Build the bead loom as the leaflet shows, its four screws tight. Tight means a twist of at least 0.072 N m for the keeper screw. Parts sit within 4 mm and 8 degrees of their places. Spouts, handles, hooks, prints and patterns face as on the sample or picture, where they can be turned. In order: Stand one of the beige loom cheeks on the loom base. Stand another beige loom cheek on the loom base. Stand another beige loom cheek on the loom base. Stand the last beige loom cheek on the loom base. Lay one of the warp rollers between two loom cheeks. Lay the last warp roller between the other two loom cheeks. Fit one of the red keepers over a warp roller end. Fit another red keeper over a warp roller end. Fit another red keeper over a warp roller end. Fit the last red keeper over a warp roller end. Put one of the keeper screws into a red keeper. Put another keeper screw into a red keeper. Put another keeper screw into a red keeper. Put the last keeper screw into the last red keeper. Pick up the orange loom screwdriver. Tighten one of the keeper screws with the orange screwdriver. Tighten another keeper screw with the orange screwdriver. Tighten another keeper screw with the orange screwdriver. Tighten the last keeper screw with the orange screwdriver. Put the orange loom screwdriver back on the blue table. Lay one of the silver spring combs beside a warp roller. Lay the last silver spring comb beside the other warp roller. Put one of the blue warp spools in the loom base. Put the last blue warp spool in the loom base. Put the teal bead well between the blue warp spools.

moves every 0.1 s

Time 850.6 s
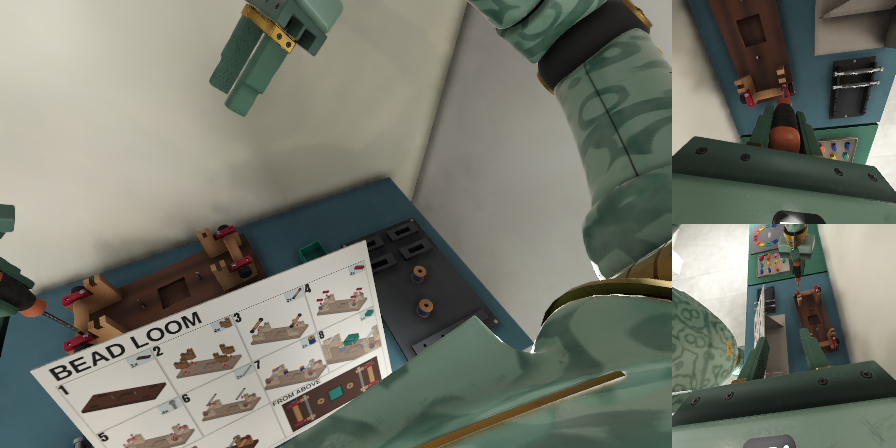C550 R474534322440571463447500585044e572528338 L391592294500600500511500401029e377529224 E469550

L501499500500441501500
L501499499500441500500
L500500499500440500500
L500500499500440500500
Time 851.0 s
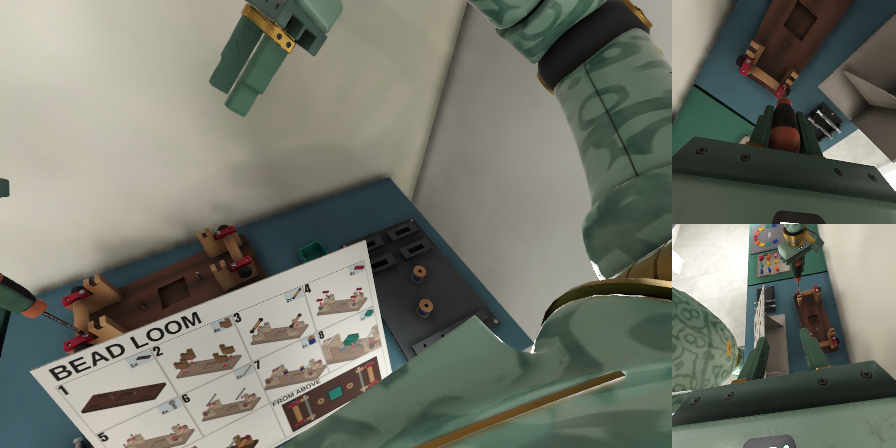C550 R474534322440571463447500585044e572528338 L391592294500600500588500452029e377525224 E469550

Re500499500 L500499499500441500500e503485503
L501499499500441500500
L500499500500441500500
L500499499500440500500
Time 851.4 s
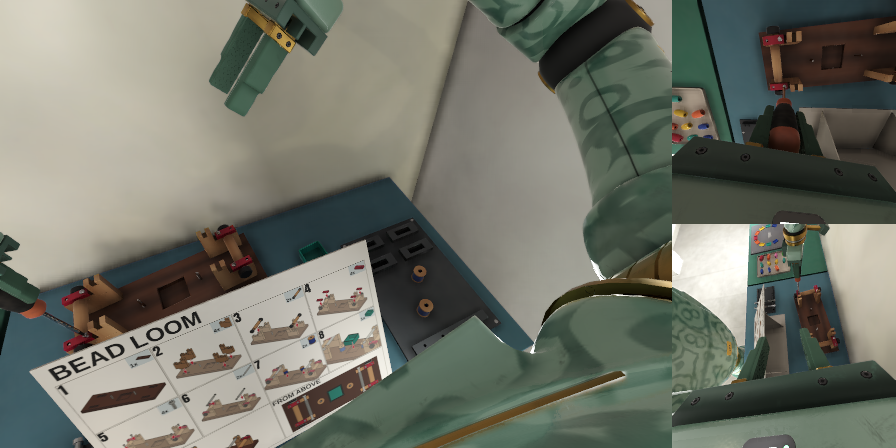C550 R474534322440571463447500585044e572528338 L391592294500600500594500535029e379519225 E469550

L500499499500440500500
L501500499500444500500
L501503500500465500500
L501506500500490500500e499507502
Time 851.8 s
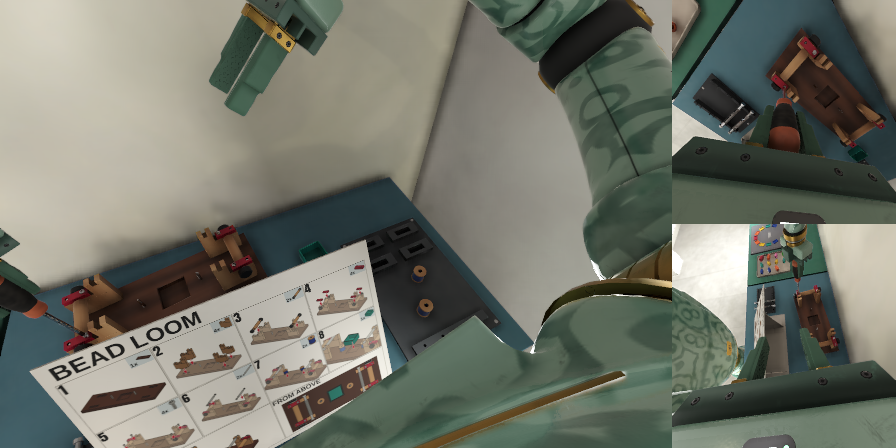C550 R474534322440571463447500585044e572528338 L391592294500600500549500587029e380515226 E469550

L500505500500521500500
L499503499500545500500
L499503499500558500500
L499503499500561500500
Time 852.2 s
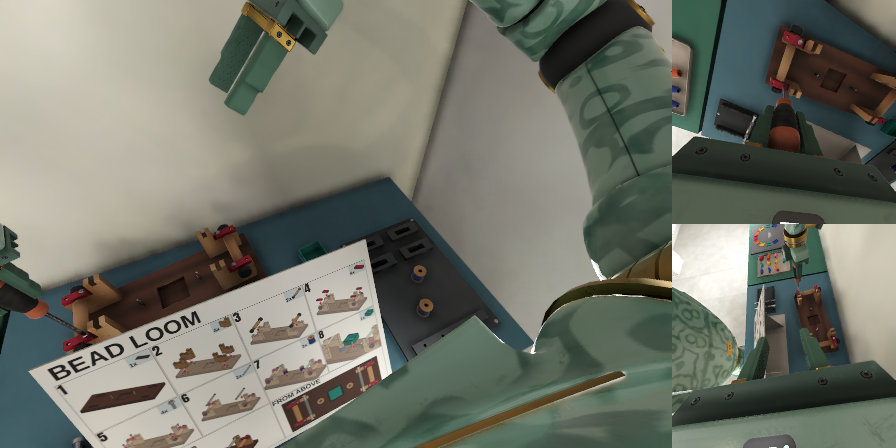C550 R474534322440571463447500585044e572528338 L391593295500600500577500564029e378520225 E469550

L499503499500561500500
L499503499500560500500
L499503500500560500500
L500503500500561500500e499511500
